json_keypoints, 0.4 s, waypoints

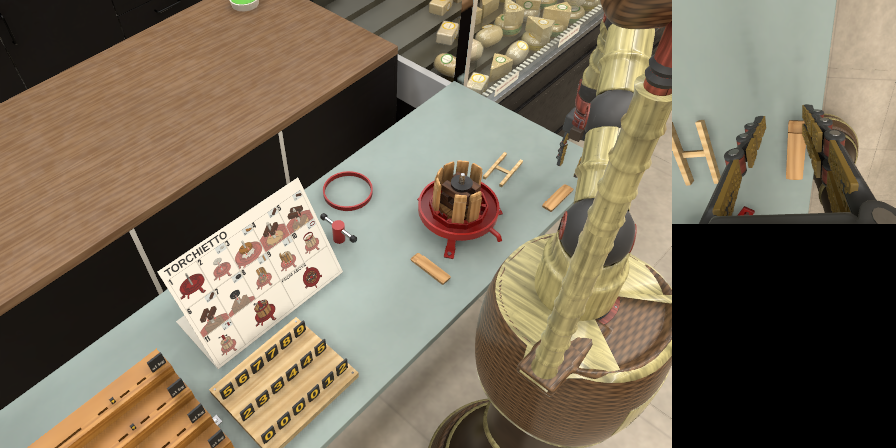R 338 -553 71, 1 0 -100, -100 -9 -1, 48. Base. Camera -207 816 1415, 50 -42 -76, -69 -72 -5
{"arm": {"points": [337.8, -552.9, 191.0, 372.3, -550.0, 71.2, 304.5, -556.4, 70.8]}, "base": [0.0, 0.0, 0.000]}

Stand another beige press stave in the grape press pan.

{"arm": {"points": [337.7, -553.4, 190.8, 372.1, -550.4, 71.0, 304.3, -556.8, 70.7]}, "base": [12.8, 63.6, -0.058]}
